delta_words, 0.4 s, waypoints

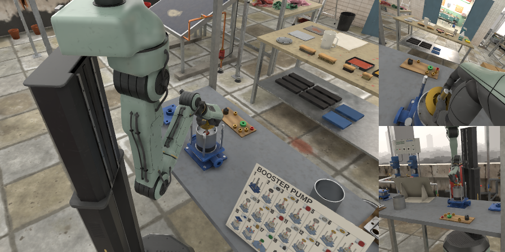R 87 837 992, -10 97 24, 92 0 39, 6, tips 23 38 128, 24 72 131, 8 54 76, -13 52 67. Base. Camera 1049, 0 65 76, 100 0 0

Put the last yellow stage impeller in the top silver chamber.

R down 36 close 6t500502500i501497499m500500500r500499500 B500500500
